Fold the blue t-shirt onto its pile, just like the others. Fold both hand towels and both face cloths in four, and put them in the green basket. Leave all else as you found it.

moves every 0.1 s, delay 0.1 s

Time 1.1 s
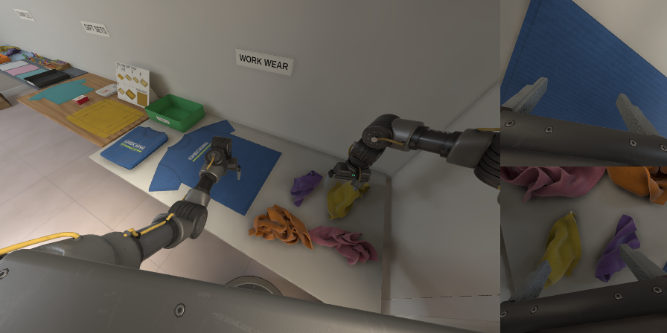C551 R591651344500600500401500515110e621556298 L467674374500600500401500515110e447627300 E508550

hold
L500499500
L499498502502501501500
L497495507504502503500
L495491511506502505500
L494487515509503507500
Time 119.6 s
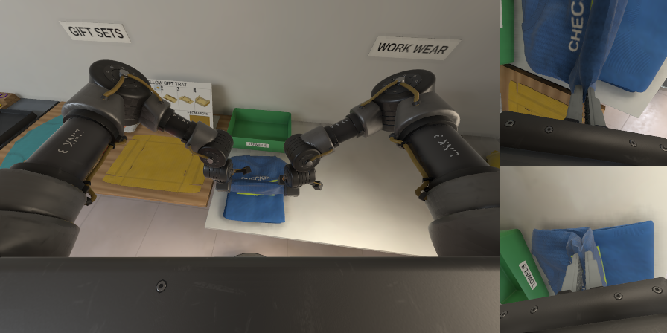C556 R534660329502595531493531405007e578558328 L473660334503595531493531405006e426556330 E500556

R499513487 L498514487
R499513486 L499513486
R499513486 L499513486
R499513486 L499513486
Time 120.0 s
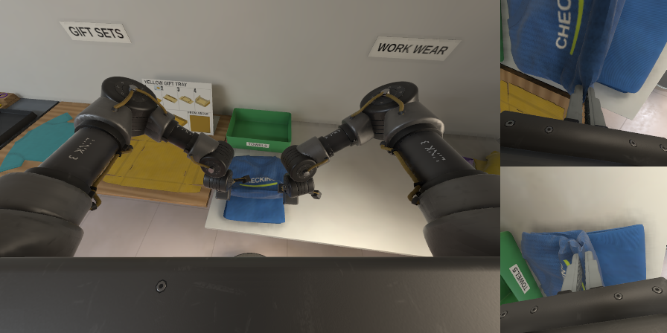C556 R533666323502595531493531405007e575564328 L473666328502595531493531405006e427562329 E500556

R499513487 L499512487
R499513487 L499513487e499519497
R499513487e499519496 L499513487e496524496
R499513486e502524494 L499513486e497523495
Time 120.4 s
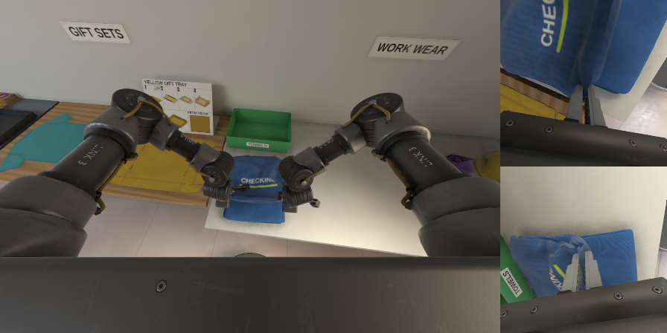C556 R533671318502595531493531405007e574571327 L472671323502595531493531405006e427570328 E500556

R499512487501500500500e499523494 L499512487
R499512486e494519495 L499513486501500500500
R499512486502500500500e490517496 L499513486502500500500
R499512486503500500500e488516496 L499512486503501500500e502521494
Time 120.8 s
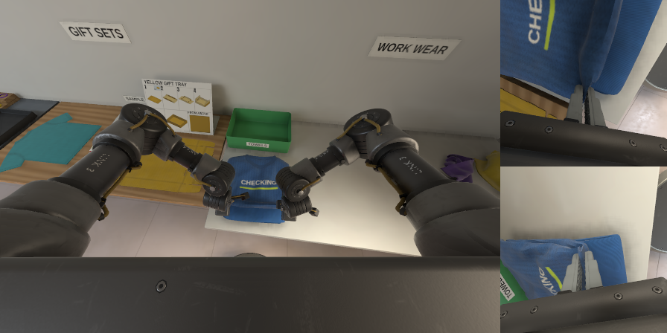C556 R532677312502595532493532406007e572580325 L472677317502595532493532406006e428577326 E500556

R499512486 L499512487503501500500e498526491
R499513486502500500500 L498512486503500500500e499524492
R498512487502500500500 L499512487
R499512487503500499500e479514496 L499512487502500500500
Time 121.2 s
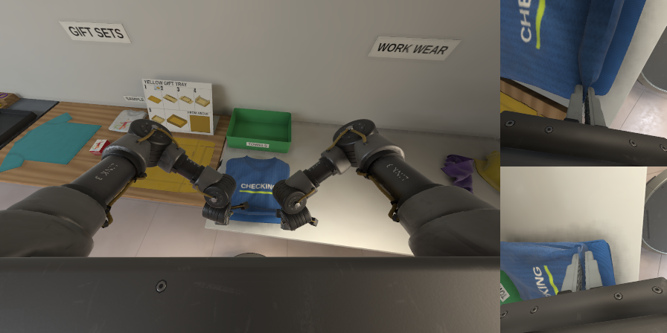C556 R532682307502594535493535407007e567586323 L471682312503593536493536407006e428586323 E500556

R500510489e480509497 L499510489502500500500
R499507492 L499507491
R500504495500500500500
hold
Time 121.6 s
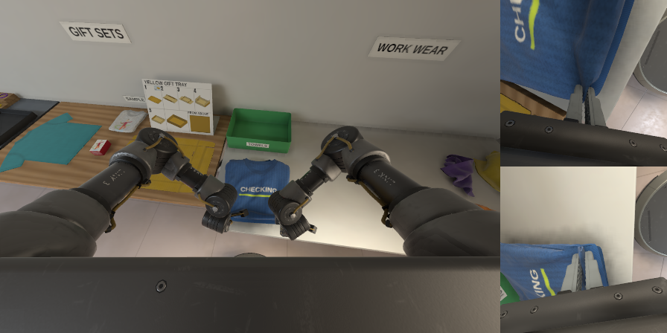C556 R532685304503592538493538408008e562589322 L471685309503592538493538408006e430590321 E500556

hold
R500502498
hold
hold
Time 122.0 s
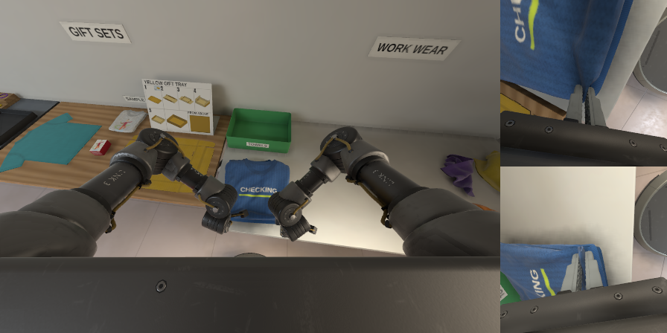C556 R532685304503592539493539408008e561590322 L471685308503592538493538408006e430590321 E500556

hold
R500502498499500500504 L500502498499500500510
hold
R500502498498500500508 L500501498499500500509
R501500499 L500499501
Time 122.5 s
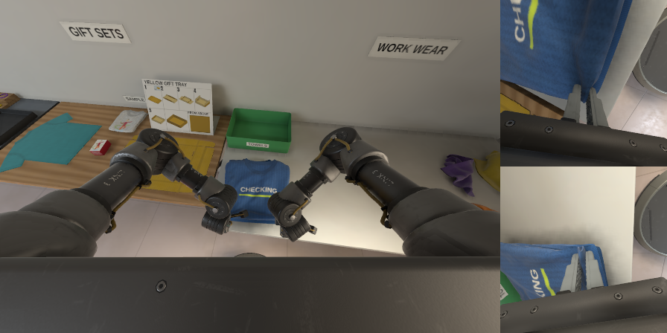C556 R532685303503592538493538408016e561590321 L471685308503592538493538408016e430591321 E500556

R501497500500500500508 L500497501499500500507
R500497500500500500500 L500497501
R499497500500500500507 L500497500500500500514
R500496500 L500497500
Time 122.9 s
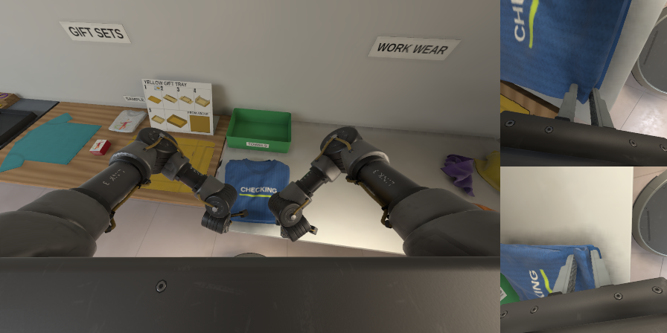C556 R532684303503593538493538408030e561589322 L471684308503593537493537407030e430590321 E500556

R500495499 L500495499
R500493498e490493503 L499493498
R500491497500500500504e483489505 L498490497500500500505
R501487496e477484506 L498488496
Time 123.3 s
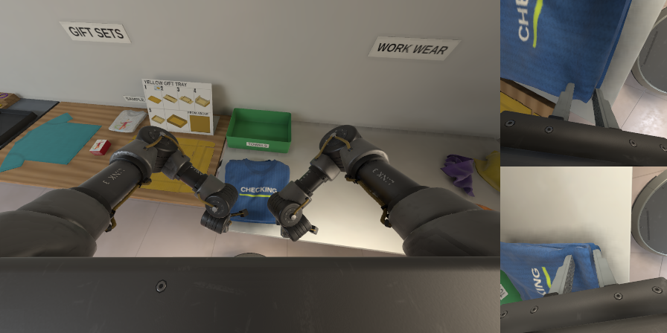C556 R532682303502593538493538408035e557586323 L471682308503593537493538408035e430588322 E500556

R501485496e476482505 L497485496e515485506
R503484497499500499500e484480506 L496484498499500501500e515476510
R505484500497501499505e494477507 L495483501498500501504e508471510
R508482504496501500500e510473509 L493483506496500500500e491472508
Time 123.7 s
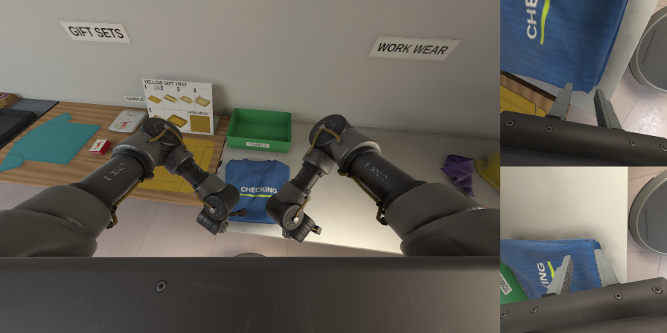C556 R533675301503593537493537407040e551578325 L470676306503593537493537407039e436579325 E500556

R511480509496500500500e524471509 L490481511496500500500
R513479512496500500500e536472508 L486480516496500500500
R514479514496500500505e543472506 L485479518495500499505
R516480516495500500500e548472501 L484480520495500499500
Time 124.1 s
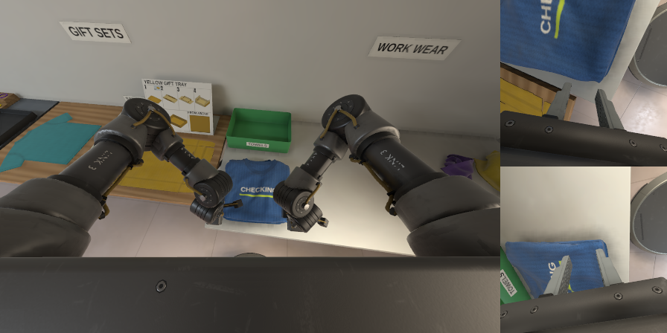C556 R537667305503595531492532405045e564566329 L465667311503595531493532405044e423568328 E500556

R517482517495500500500e553477497 L484481520495501500500
R517486517495500500500e553485493 L485484520495501500500
R516489518494500500500e555492490 L485486520494500500500
R517490520493500501500e556494485 L484487522493499501500
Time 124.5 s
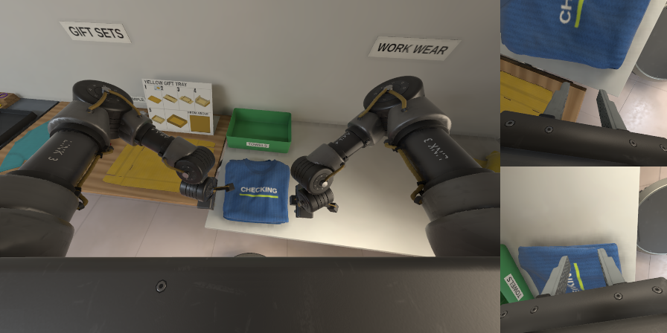C556 R544660312504597524493525403045e586559326 L458660320504597524492524403044e407558327 E500556

R518491521493500501500 L484488523493500501500
R519492523493500501500 L485489524493500501500
R519492525492500501500 L483489525492500501500
R519493527492500501500 L482490526492500501500
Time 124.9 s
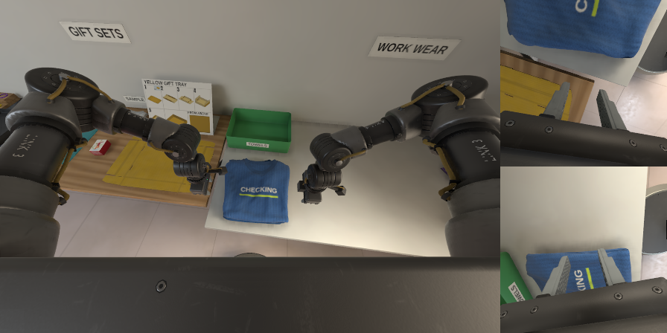C556 R552656322502599514492514401045e603554320 L451655330502599514492514401044e398552324 E500556

R520495529492500501500 L482490528492500501500
R521497530493500502500 L482492529493500501500
R519497528494500502500 L484493527494500501500
R513499517496500501500 L490496516496500501500
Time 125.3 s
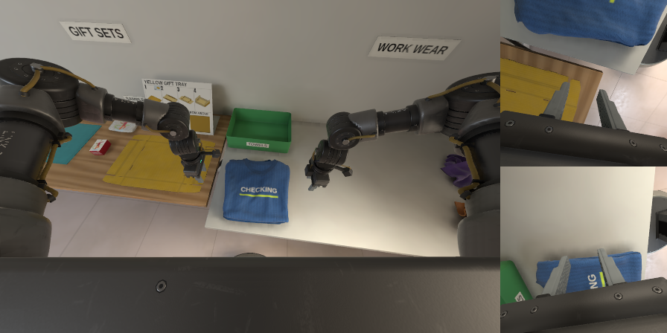C556 R561654334500600503492503400045e610551317 L444651342501600503492503400044e395548323 E500556

L496499505
R500500499
hold
hold
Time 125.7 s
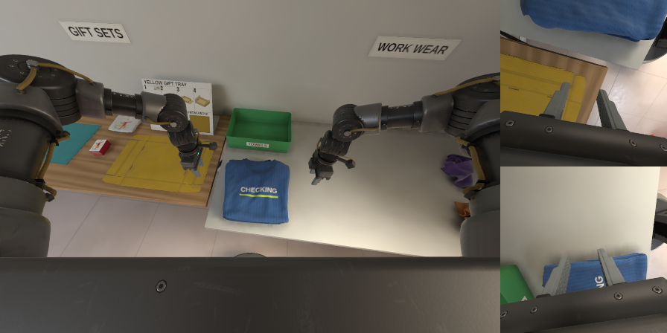C556 R562654336499600500492500400045e610551317 L442650344500600500492500400044e396547323 E500556

hold
R500501501 L501501500
L501501500
R500501500
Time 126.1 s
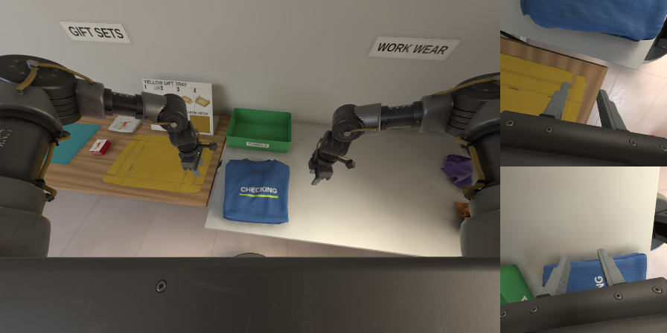C556 R562654337500600500492500400045e609551317 L442651344500600500492500400044e396548323 E500556

hold
hold
R500500500500500499504 L501501501500500500504
R499504503 L502504503
R498509506500500500512 L503509507500500500512
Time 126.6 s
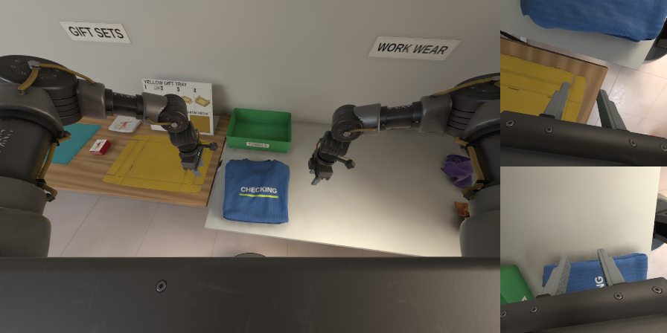C556 R562655337500600500492500400045e609552317 L443651345500600500492500400048e396548324 E500556

R497515509 L504516511
R496518512500500500507 L505521515500500500507
R495520514e487511506 L506523516
R494521515500500500508e486512506 L507522516500500500508
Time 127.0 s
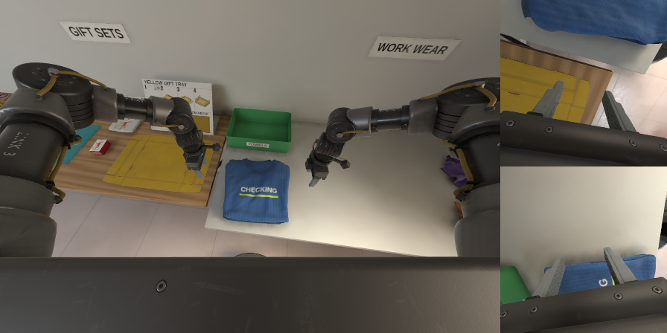C556 R561661341500600500492500400064e604557319 L445658350500600500492500400063e402554325 E500556

R495521514e485513506 L506522516
R495520513501500500507 L506523516501500500507
R495520513 L506522516501500500500
R495521513500500500508 L507523515500500500508
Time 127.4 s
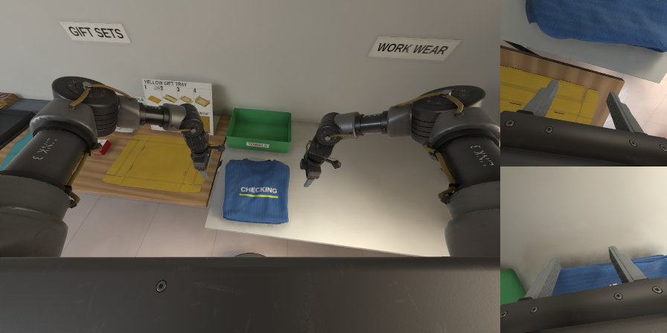C556 R559670347500600500492500400079e598563321 L447668356500600500492500400078e410562327 E500556

R495520513 L507522516
R495519514500500500503 L506522515501500500504
R496516511501500500500 L505518513501500500500
R497512507 L504512509
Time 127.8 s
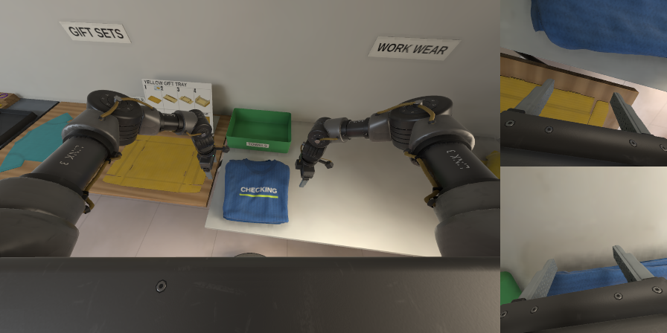C556 R557679352500600500492500400090e592569323 L450677363500600500492500400090e418570327 E500556

R498506504 L502506505
hold
hold
hold
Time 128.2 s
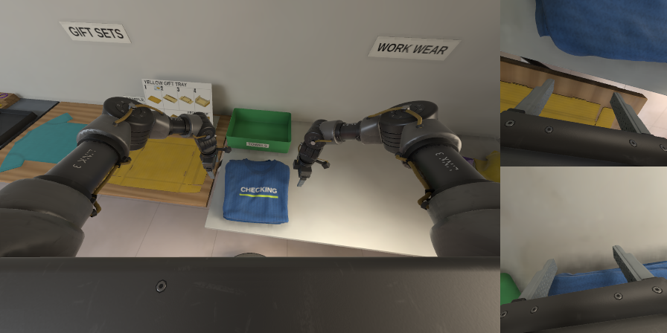C556 R556681354500600500492500400090e590571323 L451680365500600500492500400090e420571327 E500556

hold
R500503500 L502503499
R499506500 L504507499
R498510499 L507512498
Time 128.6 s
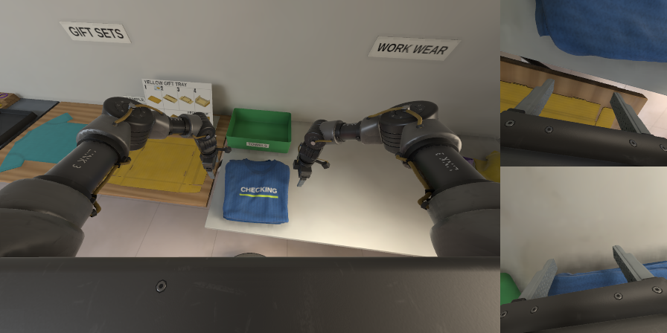C556 R556682354500600500492500400090e590572323 L451681365500600500492500400090e421572327 E500556

R497512500 L508514498
R497512500 L509514498
R496510500 L508512498
R496507500 L508509498
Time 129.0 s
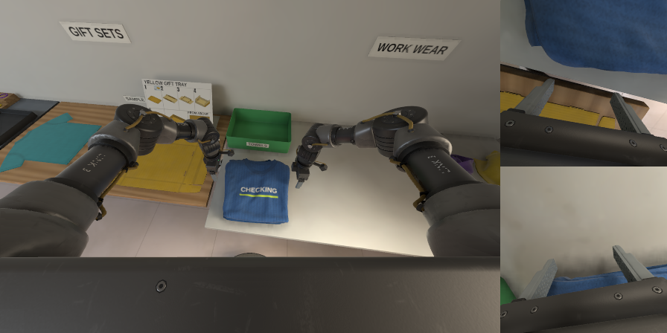C556 R555687354500600500492500400090e587575323 L454686364500600500492500400090e426577326 E500556

R495505500 L509507497
R495504501 L509504498
R494503501 L509503499
R493502500 L509502499
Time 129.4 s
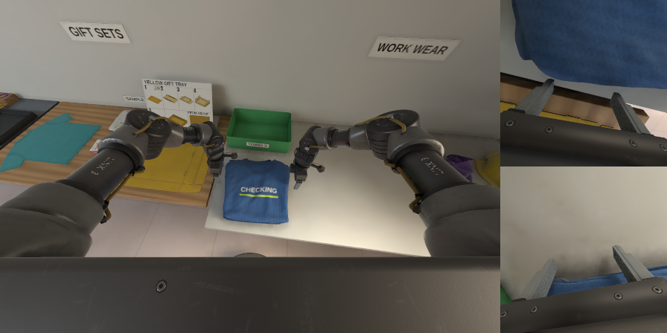C556 R553689354500600500492500400090e585577323 L458689363500600500492500400090e429579326 E500556

R493502500 L508502498
R493502501 L508501498
R492501501 L508501498
R492500500 L508500498
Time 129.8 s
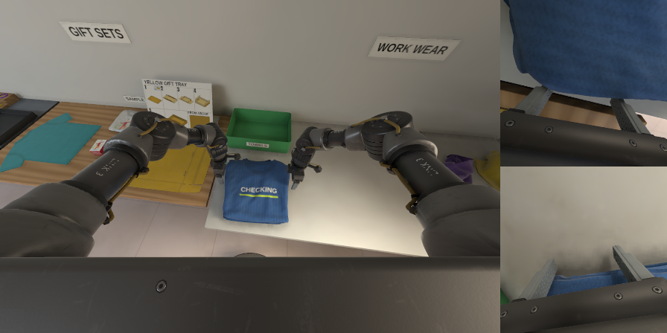C556 R550690354500600500492500400090e582578323 L462690362500600500492500400090e432580325 E500556

R493500500 L507500498
R494500501 L507500498
R494499501 L507500498
R493499501 L507500499
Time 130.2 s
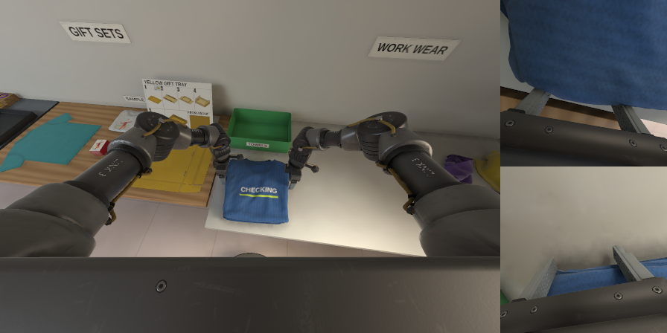C556 R547690355500600500492500400090e580579324 L465690362500600500492500400090e434580325 E500556

R493499500e494497502 L507499499
R494499500 L506499498
R494499501 L506499498
R494499501 L505499499
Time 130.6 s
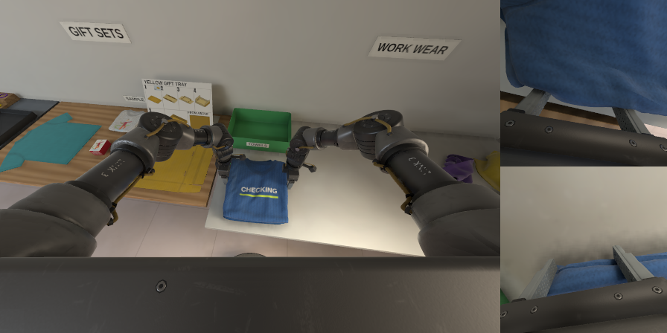C556 R545689355500600500492500400090e578578324 L467689361500600500492500400090e436580325 E500556

R496499500 L504499499
hold
hold
R498500500 L503500500
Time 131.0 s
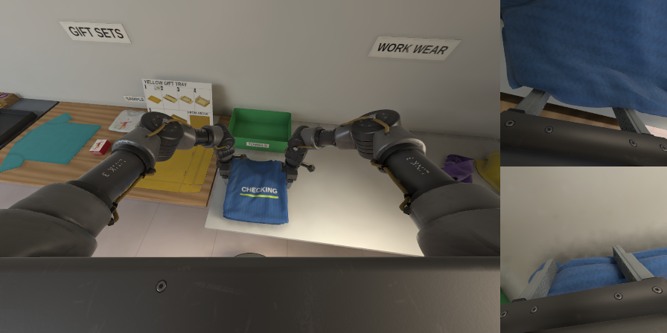C556 R543689355501600500492500400090e577578324 L468689361499600500493500400090e436580325 E500556

hold
L503500499
hold
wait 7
R499498500 L503498500
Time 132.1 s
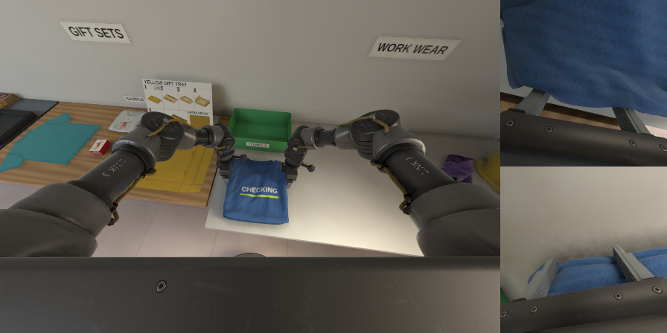C556 R543689355501600500492500400090e577578324 L468689361499600500493500400090e436580325 E500556

R499496500 L502497500
R500494499 L501495500
R500493499 L500494499
R501494500 L499493500
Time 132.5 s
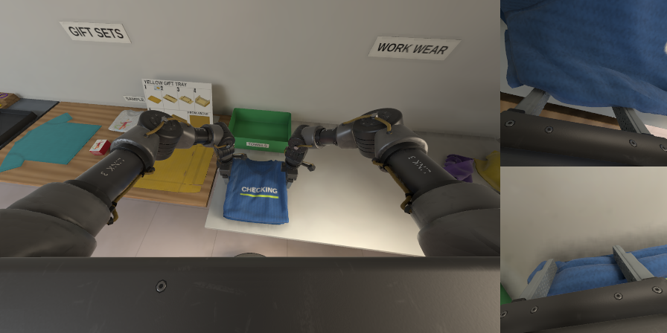C556 R543687355500600500492500400090e578576325 L468687361500600500492500400090e435579326 E500556

R500495500 L499495500
L500497500
R499498500 L501498500
R498499500 L502499500
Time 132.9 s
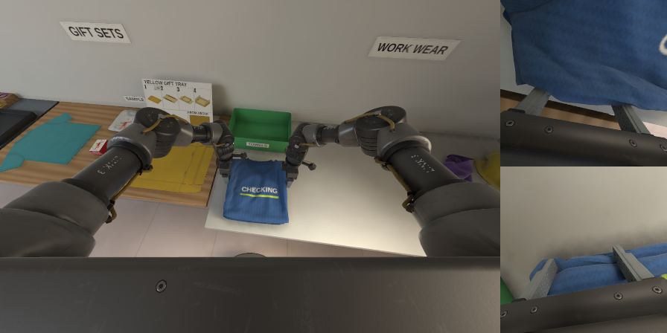C556 R543686355500600500492500400090e579575325 L468686361500600500492500400090e435577326 E500556

R497499500 L503499500
R496499500 L504499499
R494499500 L505499499
R493499501 L507500499
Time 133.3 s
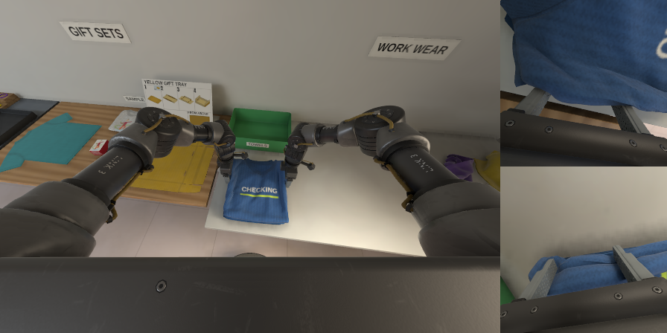C556 R542685355500600500492500400090e577575325 L470685361500600500492500400090e436577326 E500556

R493500501 L507500499
R494500500 L506500499
R495500500 L505500499
hold
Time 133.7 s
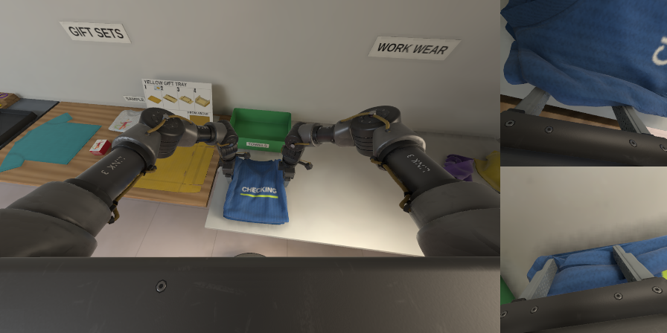C556 R539685355500600500492500400090e575576325 L472685361500600500492500400090e438578326 E500556

L501500500
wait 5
R501500500 L499500500
R503500500 L497500500
R506500500 L494500501
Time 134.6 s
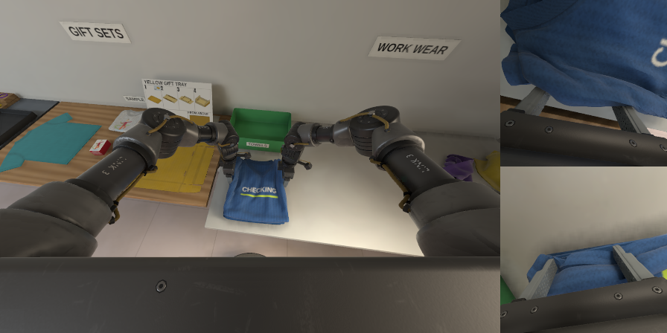C556 R539685356500600500492500400090e576576325 L472685361500600500492500400090e438578326 E500556

R508500499 L492500501
R509500499 L490499501
R509499499 L490499501
R509499499 L490499502
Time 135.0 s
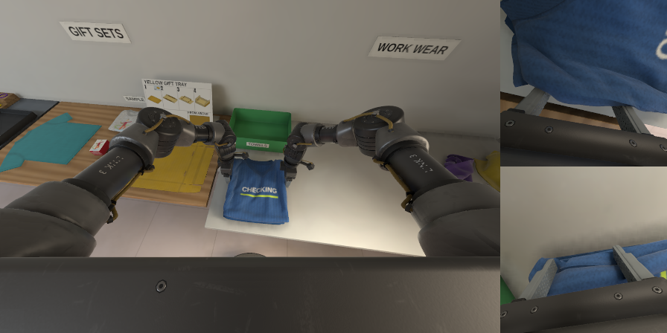C556 R543685355500600500492500400090e579575325 L469685361500600500492500400090e435577326 E500556

R509499499 L489500501
R510499499 L489499501
R510499499 L489499501
R510499499 L488499502
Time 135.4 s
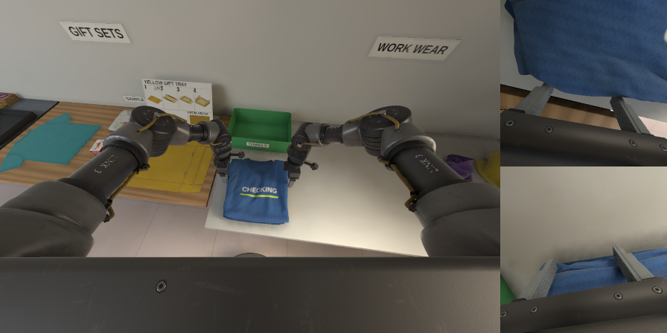C556 R546685355500600500492500400090e582575324 L465685362500600500492500400090e431576326 E500556

R511499498 L487499502
R511498498 L487498501
R511497497e509494499 L487497501
R512493496 L487493500
